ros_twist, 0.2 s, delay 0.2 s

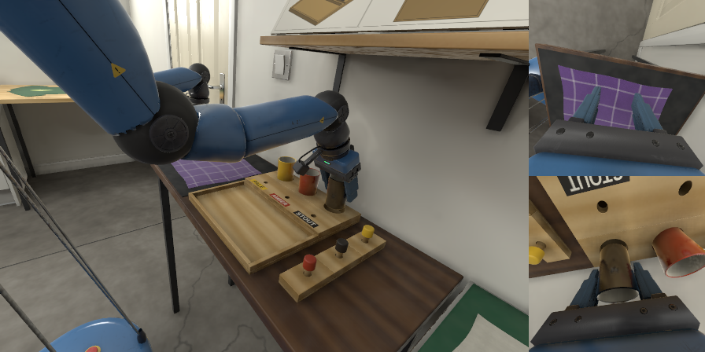R 689 -194 78, 46 0 -89, 0 100 0, 58. L 540 333 66, 0 0 -100, 100 0 0, 56. Base. Camera 196 -521 359, 55 72 -43, 81 -58 8

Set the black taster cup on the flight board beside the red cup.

right_twist: {linear: {x: -0.001, y: 0.000, z: -0.040}, angular: {x: 0.00, y: 0.00, z: 0.00}}
right_gripper: {position: 0.044}
left_twist: {linear: {x: 0.000, y: 0.000, z: 0.000}, angular: {x: 0.00, y: 0.00, z: 0.00}}
left_gripper: {position: 0.056}
cmd_vel: {linear: {x: 0.000, y: 0.000}, angular: {z: 0.00}}
